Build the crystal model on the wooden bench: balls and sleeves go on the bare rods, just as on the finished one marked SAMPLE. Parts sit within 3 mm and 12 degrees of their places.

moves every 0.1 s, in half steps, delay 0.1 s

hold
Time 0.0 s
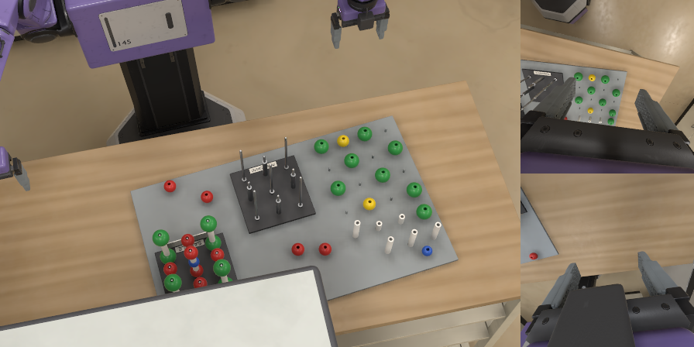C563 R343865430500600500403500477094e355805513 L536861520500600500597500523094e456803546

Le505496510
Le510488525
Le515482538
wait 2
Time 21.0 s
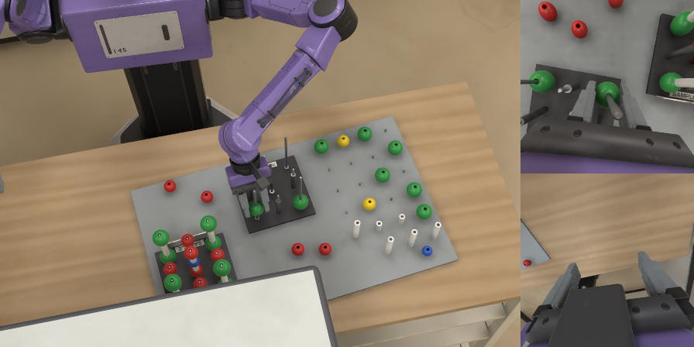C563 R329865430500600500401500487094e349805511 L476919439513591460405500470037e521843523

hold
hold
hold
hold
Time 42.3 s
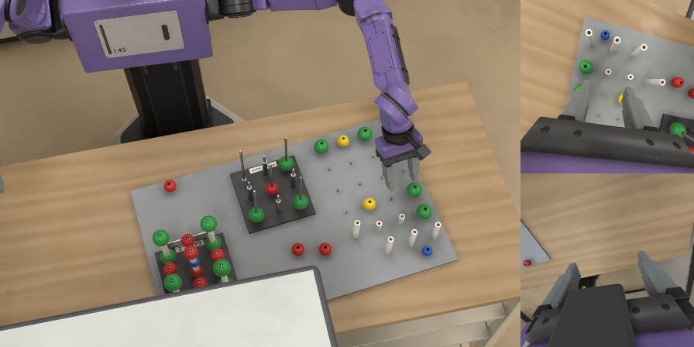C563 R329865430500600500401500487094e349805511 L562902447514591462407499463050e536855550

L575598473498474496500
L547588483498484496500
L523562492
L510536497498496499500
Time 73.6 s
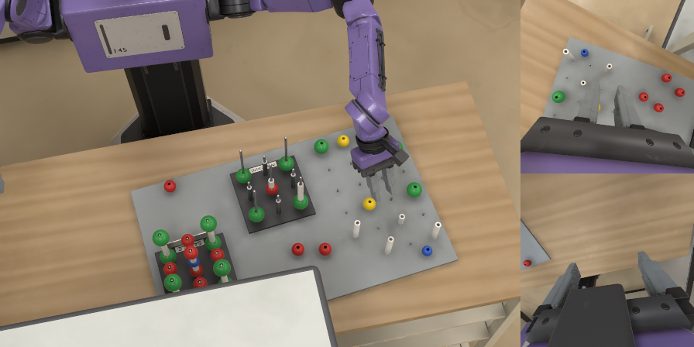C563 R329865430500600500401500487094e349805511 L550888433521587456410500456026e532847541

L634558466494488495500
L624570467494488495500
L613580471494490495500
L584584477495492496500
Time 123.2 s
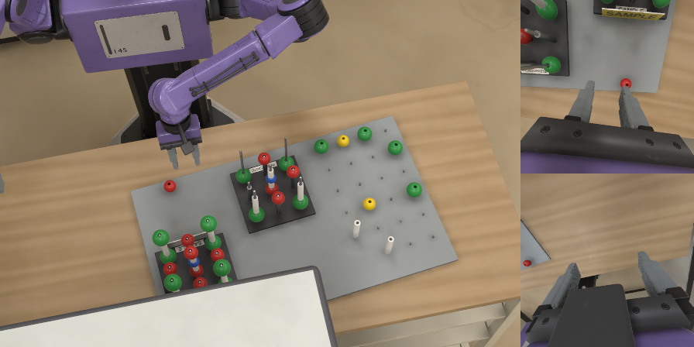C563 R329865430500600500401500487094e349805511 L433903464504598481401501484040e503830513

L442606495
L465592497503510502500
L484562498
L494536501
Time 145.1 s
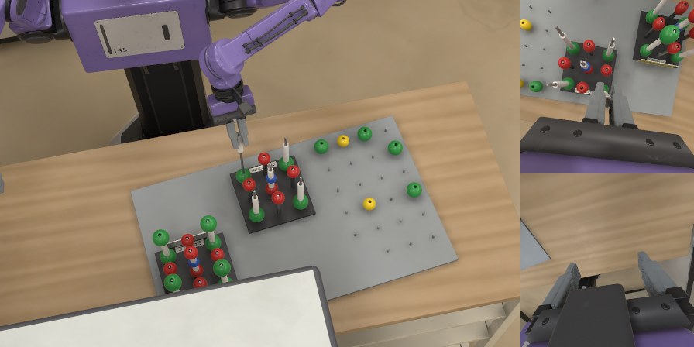C563 R329865430500600500401500487094e349805511 L468882464512591459404500471013e525831541

L499574502
L499592502
L499602502
L499600502
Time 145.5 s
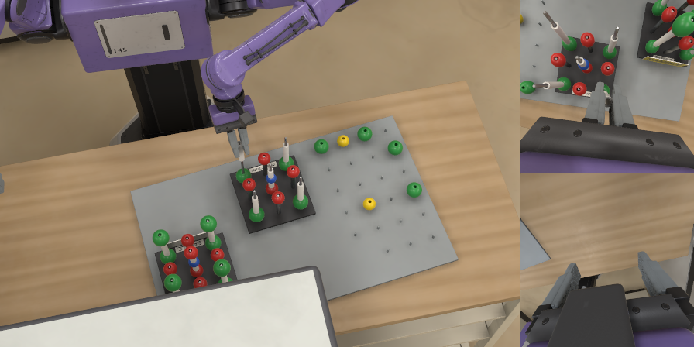C563 R329865430500600500401500487094e349805511 L468893464513591459404500471013e526834539

L499584502
L499564502
L499540502
hold
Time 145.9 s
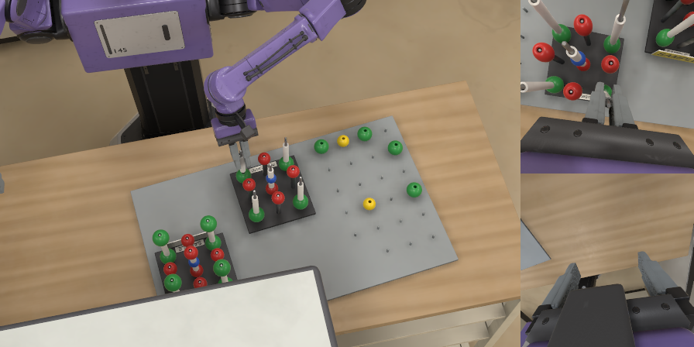C563 R329865430500600500401500487094e349805511 L468906464512591460404500471013e527838536

hold
hold
hold
L499500502500500500510
hold
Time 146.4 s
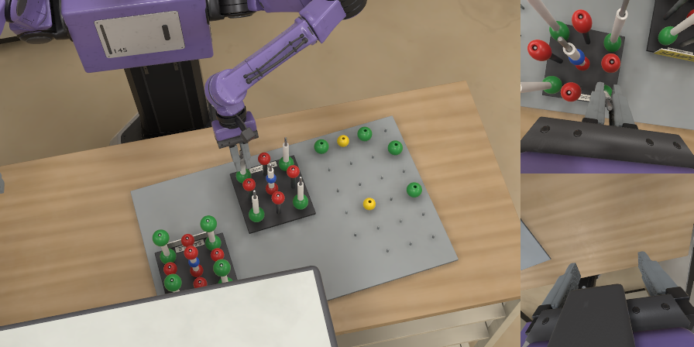C563 R329865430500600500401500487094e349805511 L468908464512591459404500471013e527839535

hold
hold
L501494498
L501470498
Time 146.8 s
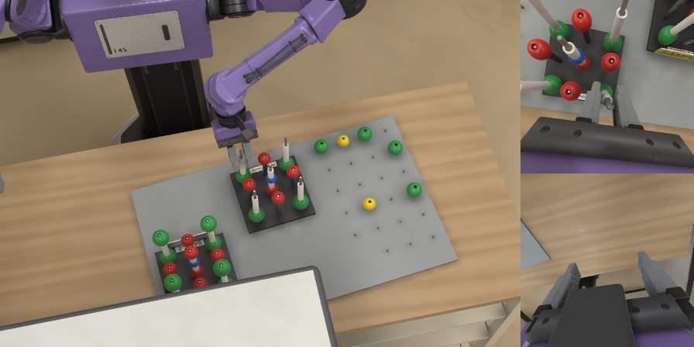C563 R329865430500600500401500487094e349805511 L468908465512591459404500471023e527839535

L500436500
L500400500
L504376501
L523376499
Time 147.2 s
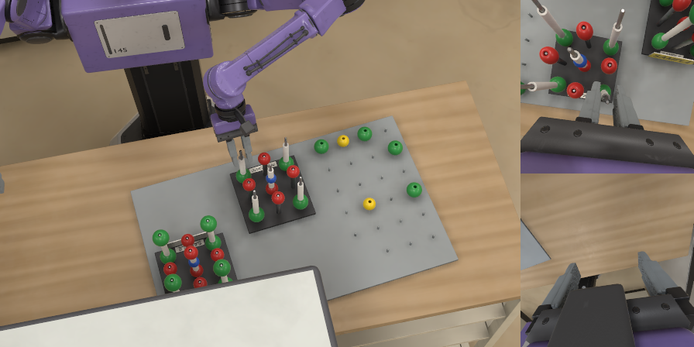C563 R329865430500600500401500487094e349805511 L468898464512590459404500471023e527837537

L547392497
L585430495
L616468491
L639498490
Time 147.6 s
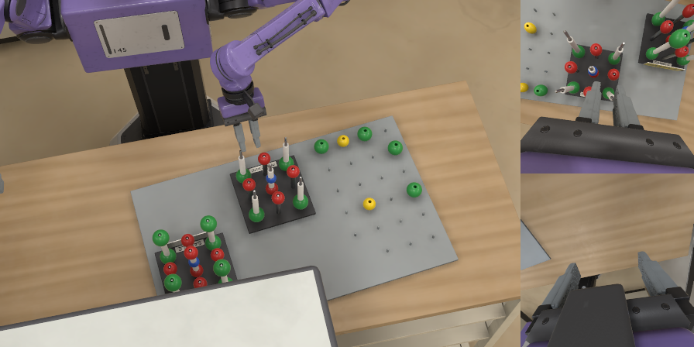C563 R329865430500600500401500487094e349805511 L476882464512591459404500471023e528834544

L647514489500500500526
L649522490e538588553
L649526490e531590545
L649530490e523582539
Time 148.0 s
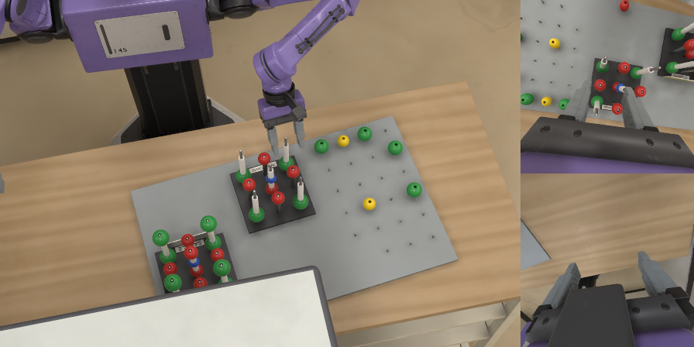C563 R330865430500600500401500487094e349805511 L498883462511591459404499471049e535845554

L651534489e515570533
L650536488e512564531
L649540490
L646544490
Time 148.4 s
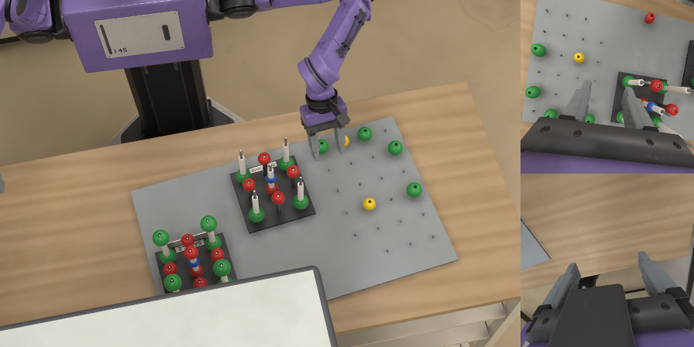C563 R329865430500600500401500487094e349805511 L521888460511591459404499471049e538858560

L646548490
L644552489
L641558490
L639564490
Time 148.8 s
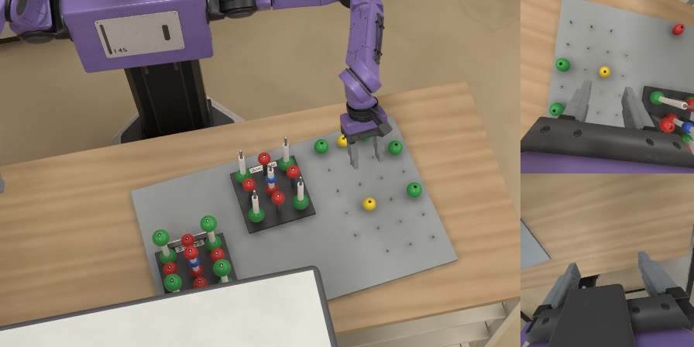C563 R329865430500600500401500487094e349805511 L543895458511591459404499471049e539864562

L633572491
L623586491
L609596493500498497500
L581596495
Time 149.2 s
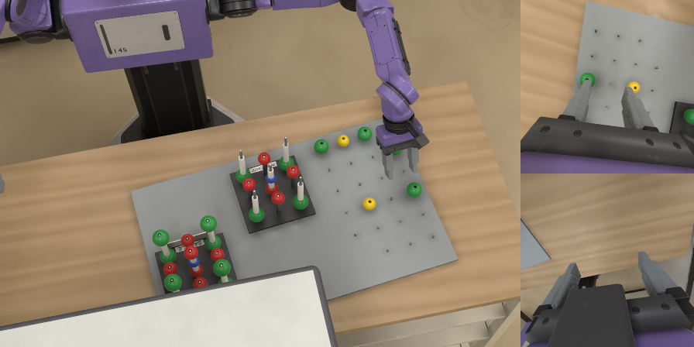C563 R329865430500600500401500487094e349805511 L563907456511591459404499471049e539863561

L552586496
L526560499
hold
hold
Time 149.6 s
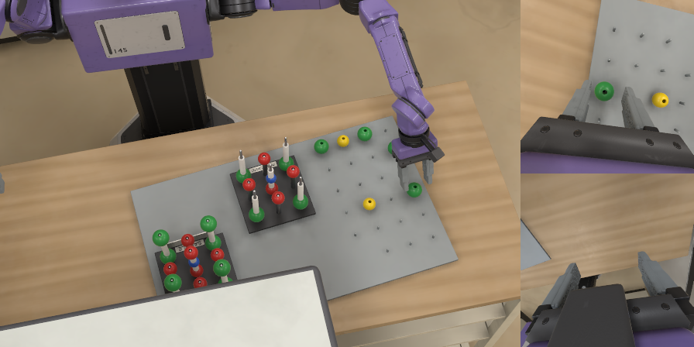C563 R330865430500600500401500487094e349805511 L571919456512591460404499471049e539863558

L500504500
hold
hold
L501524498
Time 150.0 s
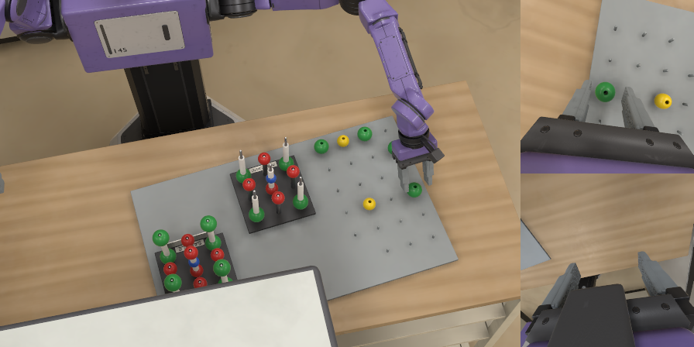C563 R329865430500600500401500487094e349805511 L572920456512591459404500471049e539863558

L501546498
L501558498
L501554498
L500536500
